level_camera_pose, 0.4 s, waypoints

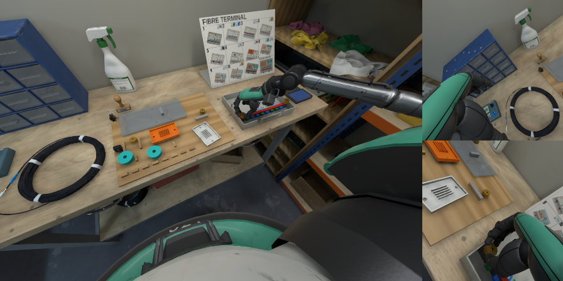R 138 409 420, -1 100 -1, -80 -1 61, 14, tips 11 34 123, 24 59 124, 6 65 125, -10 43 56, -22 42 51. L -462 62 133, 1 100 0, 45 0 -89, 96, tips 15 12 123, 21 -106 124, 4 -106 125, -13 -107 122, -28 -104 102. Base. Head -18 52. Camera 1364, 1 82 57, 100 -2 0
R534602355499600499420499561014t500500500i500500500m500500500r500500500l500500500 L384516283501600500545500411096t500500500i500500500m500500500r500500500l500500500 B500500500 E500500

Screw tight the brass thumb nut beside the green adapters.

R534602355499600500421499561015t500499500i500501500m500501500l501499500
